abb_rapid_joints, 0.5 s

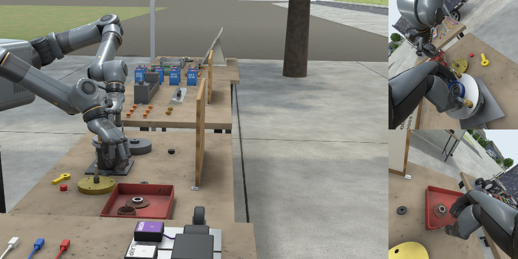R joints 105 56 -121 90 70 -43 85, 724 -220 112, 1 0 -100, 97 -26 1, 30, tips 17 23 123, 26 70 124, 6 70 124, -13 40 67. L joints 102 60 -103 114 94 -29 12, 554 2 127, 1 -1 -100, -46 89 -2, 45, tips 16 -14 123, 26 -76 125, 6 -75 125, -14 -43 56. Torso joints 541. Base. Camera 1490 -1343 591, -40 87 -27, 91 42 1
T_ROB_R: MoveAbsJ [104.6,56.2,-120.6,90.1,70.4,-43.5,84.7], vmax, fine, tool0;
T_ROB_R: g_MoveTo 30.3;
T_ROB_R: Set_thumb [17.0,23.3,123.2];
T_ROB_R: Set_index [25.6,70.1,124.4];
T_ROB_R: Set_middle [5.6,70.3,124.2];
T_ROB_R: Set_ring [-13.1,40.3,67.2];
T_ROB_L: MoveAbsJ [102.4,59.8,-102.5,114.4,94.3,-29.0,12.4], vmax, fine, tool0;
T_ROB_L: g_MoveTo 45.2;
T_ROB_L: Set_thumb [15.7,-14.0,123.4];
T_ROB_L: Set_index [26.2,-76.3,124.8];
T_ROB_L: Set_middle [5.6,-75.0,124.6];
T_ROB_L: Set_ring [-13.5,-42.6,56.3];
Set_torso [541.4];
Set_base [0.0,0.0,0.0];

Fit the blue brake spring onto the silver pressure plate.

T_ROB_R: g_MoveTo 30.2;
T_ROB_R: Set_thumb [17.1,23.1,123.2];
T_ROB_R: Set_index [25.5,70.3,124.5];
T_ROB_R: Set_middle [5.6,70.3,124.1];
T_ROB_R: Set_ring [-13.2,40.4,66.5];
T_ROB_L: MoveAbsJ [102.6,60.0,-102.1,114.5,95.0,-29.4,12.0], vmax, fine, tool0;
T_ROB_L: g_MoveTo 60.5;
T_ROB_L: Set_thumb [16.6,-6.6,123.4];
T_ROB_L: Set_index [27.4,-85.0,124.8];
T_ROB_L: Set_middle [5.6,-84.1,124.5];
T_ROB_L: Set_ring [-13.5,-40.7,61.3];
